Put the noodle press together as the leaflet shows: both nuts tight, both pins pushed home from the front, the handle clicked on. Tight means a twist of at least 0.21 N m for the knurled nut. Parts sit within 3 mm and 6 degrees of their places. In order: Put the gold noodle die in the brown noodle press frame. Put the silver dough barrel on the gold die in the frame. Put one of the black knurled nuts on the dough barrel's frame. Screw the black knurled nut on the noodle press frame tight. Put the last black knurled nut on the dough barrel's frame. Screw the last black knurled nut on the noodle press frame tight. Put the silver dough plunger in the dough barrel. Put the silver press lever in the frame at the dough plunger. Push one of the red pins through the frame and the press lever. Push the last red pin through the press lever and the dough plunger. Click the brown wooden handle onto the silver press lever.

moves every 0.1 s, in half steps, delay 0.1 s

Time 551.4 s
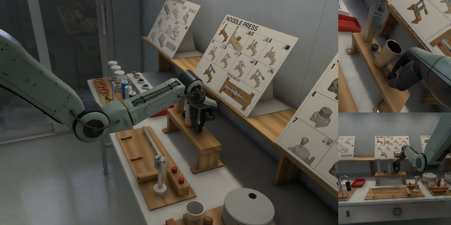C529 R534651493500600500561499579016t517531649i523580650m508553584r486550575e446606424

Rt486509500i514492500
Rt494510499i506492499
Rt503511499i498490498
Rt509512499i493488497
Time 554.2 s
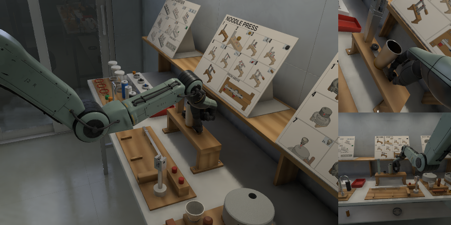C529 R534651494500600500561499579001t505542649i534570650m508553584r486550575e446606424

Rt513507498i493493497
Rt514508498i493493497
Rt513509497i493491496
Rt512511497
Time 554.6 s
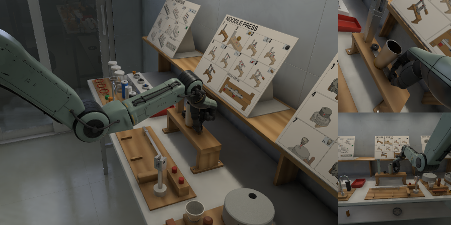C529 R534651494500600501561499579008t512537649i527575651m508553584r486550575e446606424

Rt510512497i496489497
Rt504499500i497501500
Rt502496500i499504500
Rt499496499i501503499
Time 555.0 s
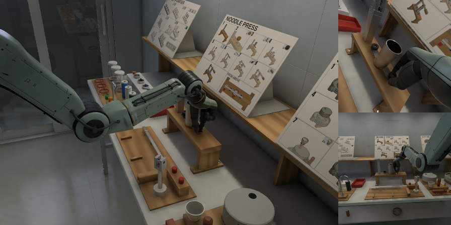C529 R534651493500600500561499579012t519534649i520578651m508553584r486550575e446606423

Rt494498499i506501499
Rt487503500i512497500
Rt484507500i516493500
Rt488510500i513491500
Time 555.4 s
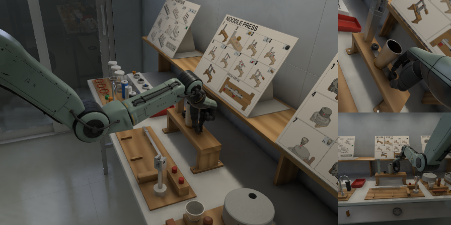C529 R534651493500600500561500579014t510533649i529578650m508553584r486550575e446606424

Rt496510499i505491499
Rt505511499i497490498
Rt509511499i493489497
Rt510507500i494492498
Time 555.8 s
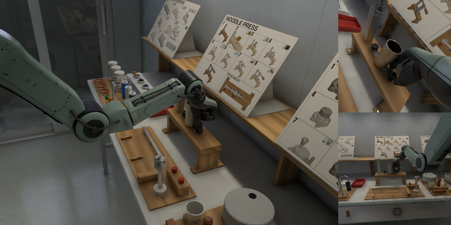C529 R534651493500600500561500579000t503543648i537568649m508553584r486550575e446606424

Rt510506500i495493498
Rt511506499i495493497
Rt511507499i494493497
Rt512507498i493493497
